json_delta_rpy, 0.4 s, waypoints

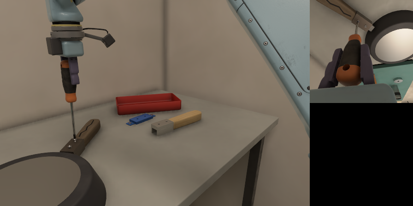R 619 68 198, 1 -1 -100, -100 3 -1, 31. Camera 140 272 293, 68 -67 -31, -70 -71 -1

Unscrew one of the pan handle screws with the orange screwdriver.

{"arm": {"position": {"x": 8.3, "y": -5.8, "z": -2.9}, "rotation": {"roll": -0.1, "pitch": 0.3, "yaw": 28.0}, "grip": 0.00}}
